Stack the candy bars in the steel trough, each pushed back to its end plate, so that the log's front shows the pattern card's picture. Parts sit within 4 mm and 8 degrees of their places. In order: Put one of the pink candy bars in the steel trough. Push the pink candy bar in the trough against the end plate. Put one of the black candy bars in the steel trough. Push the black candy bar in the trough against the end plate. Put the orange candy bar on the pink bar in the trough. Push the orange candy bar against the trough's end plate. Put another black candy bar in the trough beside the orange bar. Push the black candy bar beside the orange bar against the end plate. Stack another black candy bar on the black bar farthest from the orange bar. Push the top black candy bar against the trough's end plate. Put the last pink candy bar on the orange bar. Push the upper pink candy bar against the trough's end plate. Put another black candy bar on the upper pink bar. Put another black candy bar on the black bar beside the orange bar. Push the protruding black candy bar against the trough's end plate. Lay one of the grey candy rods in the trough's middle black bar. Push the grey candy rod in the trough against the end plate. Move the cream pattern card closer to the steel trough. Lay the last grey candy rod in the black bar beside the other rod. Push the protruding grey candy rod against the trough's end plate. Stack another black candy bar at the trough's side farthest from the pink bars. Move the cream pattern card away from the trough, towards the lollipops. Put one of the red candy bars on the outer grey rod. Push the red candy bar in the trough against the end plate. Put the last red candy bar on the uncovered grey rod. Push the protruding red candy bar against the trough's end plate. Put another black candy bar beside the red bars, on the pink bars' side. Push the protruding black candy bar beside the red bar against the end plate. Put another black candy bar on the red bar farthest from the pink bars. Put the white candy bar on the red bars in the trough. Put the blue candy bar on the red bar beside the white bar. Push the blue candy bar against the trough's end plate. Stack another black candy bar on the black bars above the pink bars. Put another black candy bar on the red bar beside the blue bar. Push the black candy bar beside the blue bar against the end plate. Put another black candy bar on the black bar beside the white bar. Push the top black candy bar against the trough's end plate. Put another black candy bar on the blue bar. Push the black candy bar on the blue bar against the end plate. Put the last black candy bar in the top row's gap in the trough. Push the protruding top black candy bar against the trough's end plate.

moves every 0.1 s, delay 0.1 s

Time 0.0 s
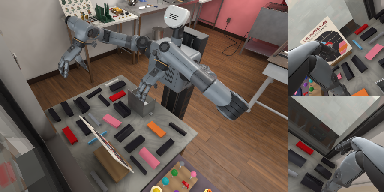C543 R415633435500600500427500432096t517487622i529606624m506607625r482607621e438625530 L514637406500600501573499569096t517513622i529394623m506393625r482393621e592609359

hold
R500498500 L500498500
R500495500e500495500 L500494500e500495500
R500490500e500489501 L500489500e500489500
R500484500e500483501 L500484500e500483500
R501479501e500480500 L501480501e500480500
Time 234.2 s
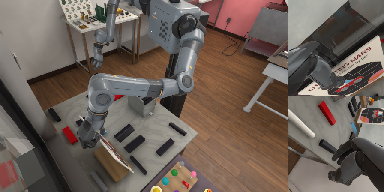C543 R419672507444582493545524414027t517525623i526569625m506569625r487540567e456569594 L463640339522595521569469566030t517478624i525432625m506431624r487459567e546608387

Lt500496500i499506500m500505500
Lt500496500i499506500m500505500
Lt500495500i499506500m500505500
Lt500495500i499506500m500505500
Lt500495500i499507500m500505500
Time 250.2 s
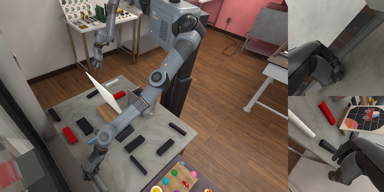C543 R419672507444582493545524414027t517525623i526569625m506569625r487540567e456569594 L452708331510598482570506571014t516468623i525438625m506437624r487459563e526619405

L500494500
L501490499500501500500
L503488500500504500500r500499497
L507489504500510500500
L512492509500516500500e537491475
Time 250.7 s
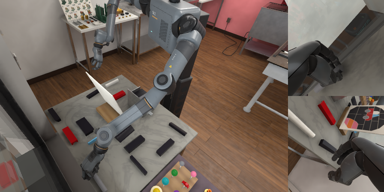C543 R418672507444582493545524414027t517525623i526569625m506569625r487540567e456569594 L452704331510598481572506569014t516468624i525438625m506437624r487459559e534618399

L515493513500518500500e539488476
L517493518500518500500r500499499
L518490522500519500500
L520486525500519500500
L522483527501519500500
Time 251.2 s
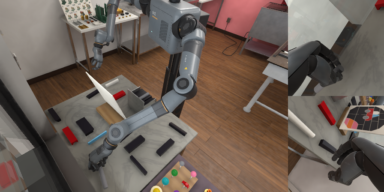C543 R419672507444582493545524414027t517525623i526569625m506569625r487540567e456569594 L460699339503598478590506542014t516468624i525438625m506437624r486458557e555612387

L524480528501519499500
L526478527501518499500
L526478525501517500500
L523479522501514500500
L519482517500510500500
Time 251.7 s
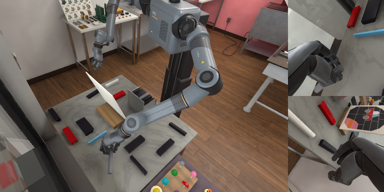C543 R419672507444582493545524414027t517525623i526569625m506569625r487540567e456569594 L473688353496598478599506509014t516468624i525438625m506437624r486458556e574596381

L511490510500506499500
L503497503
L499499499501500500500
hold
B499500500
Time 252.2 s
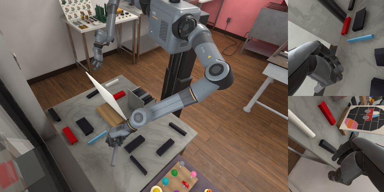C543 R419672507444582493545524414027t517525623i526569625m506569625r487540567e456569594 L478683358494598479600506499014t516468624i525438625m506437624r486458556e579589380

B491500500
L501499501 B477500500
B462500499
Lt506471488 B452500499
B447500499
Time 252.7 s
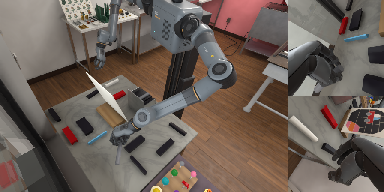C543 R425673510444583493545524414027t517525623i526569625m506569625r487540567e464569598 L485684362495598480600505499014t516468624i525438625m506437624r486457556e587589384

B449500499
B456500499
B469500499
B485500500
hold
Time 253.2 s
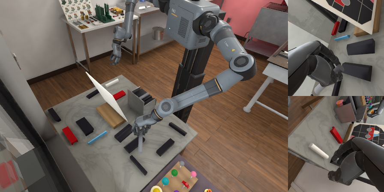C543 R450672524443582493545524414027t517525623i526569625m506569625r487540567e487569611 L509682375494598479600506499014t517468624i525438625m506438624r486458556e609589396

hold
hold
hold
hold
hold
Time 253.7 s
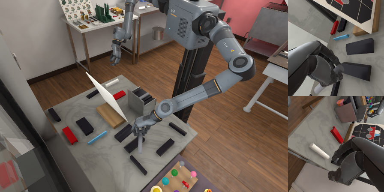C543 R449673524444582493545524414027t517525623i526569625m506569625r487540567e487569611 L508683375494598480600506499014t517468624i525438625m506438624r486457556e609589396

hold
hold
hold
L505495511500502500500
L511490523500504500500
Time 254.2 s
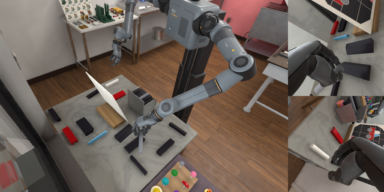C543 R449672524444582493545524414027t517525623i526569625m506569625r487540567e487569611 L508683375494598480600506499014t517468624i525438625m506438624r486457556e609589396

L515487531500506500500
L518487537500507500500
L520489543500509500500
L521492547500511500500
L521493550500512500500
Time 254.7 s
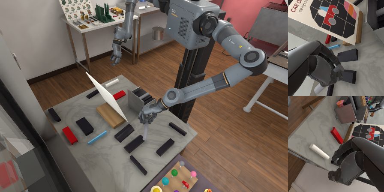C543 R450672524444582493545524414027t517525623i526569625m506569625r487540567e487569611 L517677392492598480599506487014t517468624i525438625m506438624r486457556e619582398

L521495551500512499500
L519497551500512499500
L516498552501513500500
L514500553501513500500
L513501553500513499500
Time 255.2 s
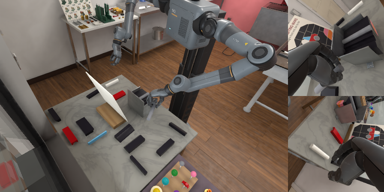C543 R450672524444582493545524414027t517525623i526569625m506569625r487540567e487569611 L527674421487598482593506464014t517468624i525438625m506438624r486457556e626579401

L511502553500514499500
L509505553500516500500
L505510545500516500500
L502513536501516500500
L499516521501514499500
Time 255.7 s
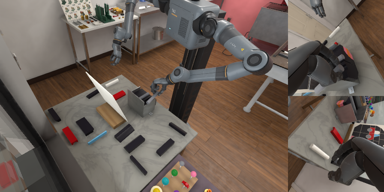C543 R450672524444582493545524414027t517525623i526569625m506569625r487540567e487569611 L532677449483598486580505440014t517468624i525438625m506438624r486457556e625587401

L497516508500511499500
L498510502500506500500t504471489i499518493
hold
L500500500
L500499500500500500500
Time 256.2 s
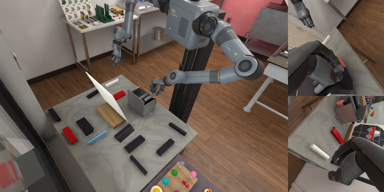C543 R449672524444582493545524414027t517525623i526569625m506569625r487540567e487569611 L531683455481598489569505428014t516468624i525438625m506438624r486457556e619591399

hold
L500500499
L500503499499499501500
L500505499498499502500
L501507500
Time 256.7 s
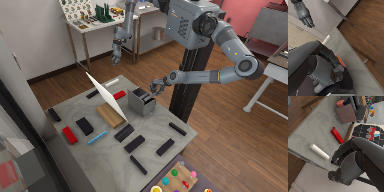C543 R449672524444582493545524414027t517525623i526569625m506569625r487540567e487569611 L531683455481598488569505428014t516468624i525438625m506438624r486457556e619592400

L500509500
L500508500500500501500
L500506499
L500503500
hold
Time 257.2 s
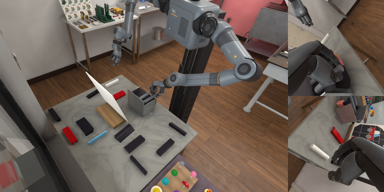C543 R449672524444582493545524414027t517525623i526569625m506569625r487540567e487569611 L531687455479597487569505428014t516468624i525438625m506438624r486457556e621596401

hold
Lt503485495i499509497m500507497
Lt501500500i500501500m500501500
Lt500501500i500499500m500499500
Lt500501500i500498500m500498500
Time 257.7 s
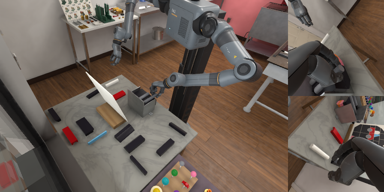C543 R449672524444582493545524414027t517525623i526569625m506569625r487540567e487569611 L531688455479597487569505428017t516470624i525437625m506437624r486457556e620596401

Lt500501500i500498500m500497500
Lt500502500i500497500m500497500
Lt500506499i500495499m500494500r500501504
Lt500504499m500496500r500502506
Li500498500m500499500r500503507
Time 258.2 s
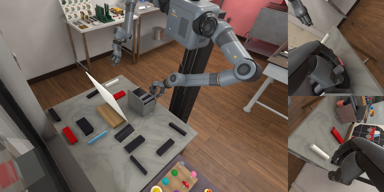C543 R449672524444582493545524414027t517525623i526569625m506569625r487540567e487569611 L531688455479597487569505428026t516474624i525433625m506432624r487458558e621596401

L500500500t501500500r500501506
Lr500500504
Lr500499503
hold
Lr500500501
L504500504
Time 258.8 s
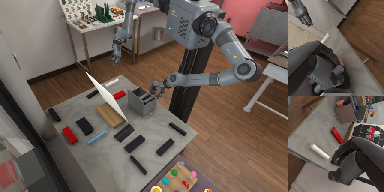C543 R449672524444582493545524414027t517525623i526569625m506569625r487540567e487569611 L531688455479597487569505428027t517475623i525431625m506432624r487459566e620596401

L511500510
L516500514e509501504
L517500515e510501504
L514501510e510502505
L511501504
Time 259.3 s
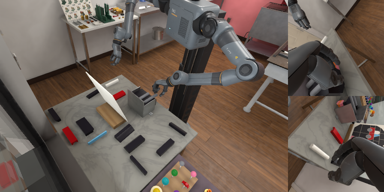C543 R450672524444582493545524414027t517525623i526569625m506569625r487540567e487569611 L537688460479597487569505428027t517475623i525431625m506432624r487460567e624597403

L509501499
L508502494
L506502492
L503502493
L497501492
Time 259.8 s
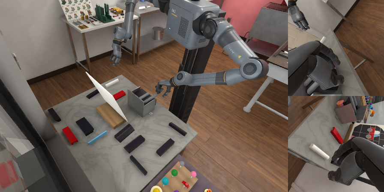C543 R449672524444582493545524414027t517525623i526569625m506569625r487540567e487569611 L542688459479597487569505428027t517475623i525431625m506432624r487460567e629595404

L491500489
L487500487
L484500486
L485500486
L489500489
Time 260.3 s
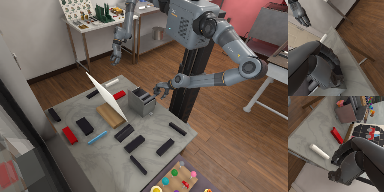C543 R449672524444582493545524414027t517525623i526569625m506569625r487540567e487569611 L537689453479597487569505428027t517475623i525431625m506432624r487460567e625593402

L494500494
L498499498
L502498502
L507495507m500499500
L510489509
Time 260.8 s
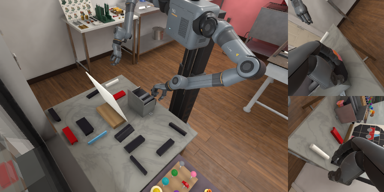C543 R450672524444582493545524414027t517525623i526569625m506569625r487540567e487569611 L534688451479597487569505428027t517475623i525431625m506432624r487460567e622592401

L508482507
L505483505
hold
hold
L499500499
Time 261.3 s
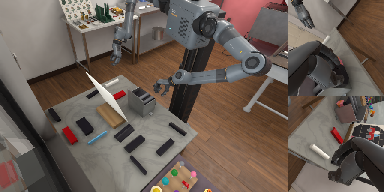C543 R450672524444582493545524414027t517525623i526569625m506569625r487540567e487569611 L538682454479597487569505428028t517475623i525431625m506431624r487460567e625587401

hold
L498497495500498500500i500499500
L494493486500494499500
L490490476500490499500
L487489468500487500500
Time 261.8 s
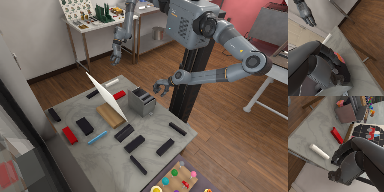C543 R450672524444582493545524414027t517525623i526569625m506569625r487540567e487569611 L536680451480597486572505431028t517475623i526431625m506431624r487460567e625586401

L486490462500484500500
L485491459500482500500
L485492456500482499500
L485495454500481499500
L484498454499481500500
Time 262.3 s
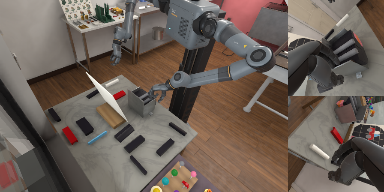C543 R450672524444582493545524414027t517525623i526569625m506569625r487540567e487569611 L529675429487597482590504456028t517475623i526431625m506431624r487460567e626580401

L484500454499481500500
L484502453500481500500
L483504451500481500500
L482506451500481499500
L482507451500481499500
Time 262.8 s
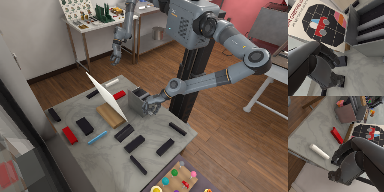C543 R450672524444582493545524414027t517525623i526569625m506569625r487540567e487569611 L520676403495598479600503491028t517475623i526431625m506431624r487460567e623584400

L481508451500482500500e483517497
L480510450500481500500e478519497
L480511451500481499500
L480513453499482499500
L479515455499481500500
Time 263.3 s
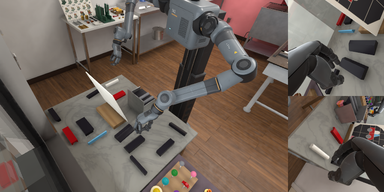C543 R450672524444582493545524414027t517525623i526569625m506569625r487540567e487569611 L510681375505598480596501527028t517475623i526431625m506431624r487460567e612594398

L480516459500481500500
L482517465500482500500
L484518472499483500500
L488518481499485500500
L492516489499488500500
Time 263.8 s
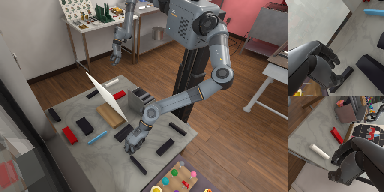C543 R449672524444582493545524414027t517525623i526569625m506569625r487540567e487569611 L500691354512598484581500559028t517475623i526431625m506431624r487460567e594608401

L496512495499492500500
hold
L501501501500499500500
hold
hold
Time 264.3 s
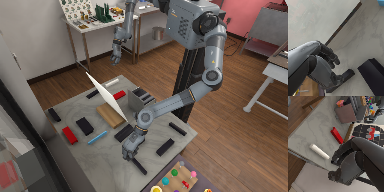C543 R449672524444582493545524414027t517525623i526569625m506569625r487540567e487569611 L498696352514598486572500569028t517475623i526431625m506431624r487460567e587613404

L500509500
L501518500499500499500
L501521500
L500520500t500498500i500504500m500502500
L500516500t500495500i499506500m500504500
